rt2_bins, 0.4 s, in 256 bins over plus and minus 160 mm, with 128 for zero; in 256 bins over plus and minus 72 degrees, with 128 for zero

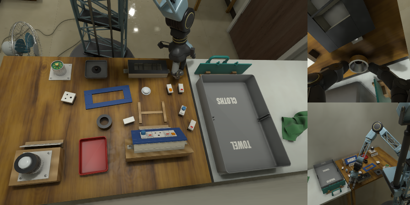R 338 549 35, 9 29 -95, -96 28 0, 39, tips 0 -33 176, 30 116 164, 0 29 178, -30 115 164. Camera 894 406 719, -46 6 -89, -18 97 16

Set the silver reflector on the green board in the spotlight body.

0 138 92 171 128 128 128 215 128 128 128 128 120 133 128 126 127 128 121 133
